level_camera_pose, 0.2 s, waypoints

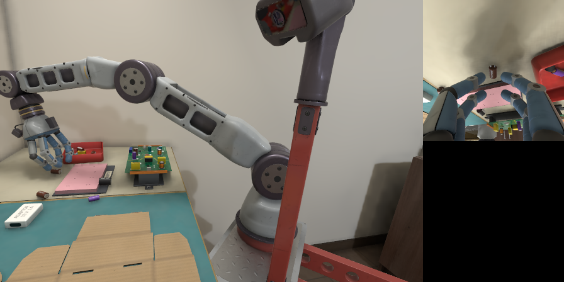R -462 289 668, 38 92 -2, 5 1 100, 26, tips 18 -21 146, 18 21 147, -18 21 147, -18 -21 147. Base. Camera 1129, 2 26 96, 100 -8 0
R384572417538592498505501600026t500500500i500500500m500500500r500500500 B500500500

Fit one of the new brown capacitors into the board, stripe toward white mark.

R384576417538592498505501600026i500501500
